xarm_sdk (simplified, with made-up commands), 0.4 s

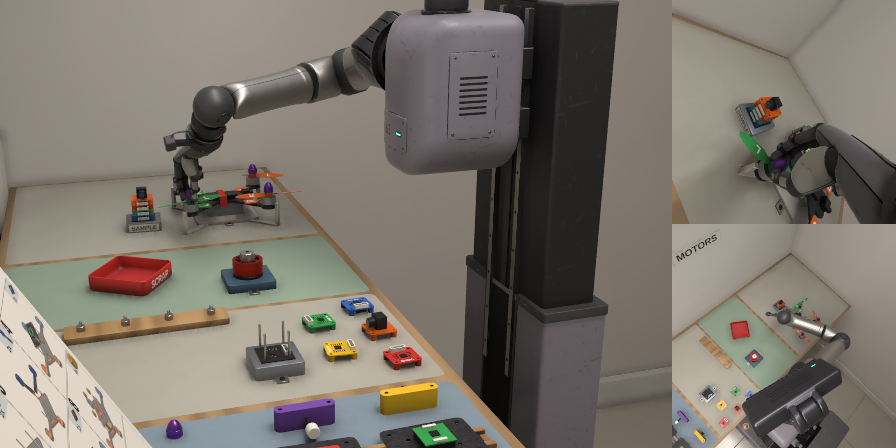R 361 -429 72, 0 1 -100, 28 -96 -1, 8, tips 7 30 103, 20 49 105, 5 54 106, -8 34 51. Base. Camera 571 1147 523, -28 -91 -31, -95 30 -1
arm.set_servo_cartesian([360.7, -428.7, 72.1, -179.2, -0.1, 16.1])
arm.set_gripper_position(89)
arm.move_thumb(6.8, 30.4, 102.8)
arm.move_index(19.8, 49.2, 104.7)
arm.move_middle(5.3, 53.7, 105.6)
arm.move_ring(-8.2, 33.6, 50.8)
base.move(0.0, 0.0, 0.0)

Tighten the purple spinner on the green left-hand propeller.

arm.set_servo_cartesian([359.6, -429.4, 73.7, -179.9, -0.2, -5.4])
arm.set_gripper_position(0)
arm.move_thumb(19.4, 54.8, 92.0)
arm.move_index(17.4, 35.6, 99.6)
arm.move_middle(4.2, 33.6, 95.7)
arm.move_ring(-8.2, 34.6, 48.2)
base.move(0.0, 0.2, 0.0)
